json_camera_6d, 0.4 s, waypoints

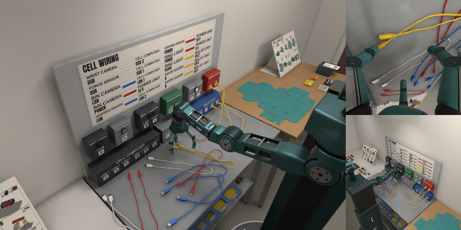R 41 163 1281, 9 92 37, 34 32 -88, 119, tips 0 -68 153, 59 34 153, -58 34 153. Base. Camera 976, 1 -79 -61
{"arm": {"position": [0.041, 0.163, 1.281], "rotation": [0.935, -0.210, 0.287, 0.343, 0.323, -0.882], "gripper": 0.119, "thumb": [0.000, -0.068, 0.153], "index": [0.059, 0.034, 0.153], "middle": [-0.058, 0.034, 0.153]}, "base": [0.000, 0.000, 0.000]}

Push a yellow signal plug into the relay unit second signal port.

{"arm": {"position": [0.040, 0.167, 1.284], "rotation": [0.936, -0.203, 0.287, 0.341, 0.328, -0.881], "gripper": 0.120, "thumb": [0.000, -0.068, 0.153], "index": [0.059, 0.034, 0.153], "middle": [-0.059, 0.034, 0.153]}, "base": [0.000, 0.000, 0.000]}
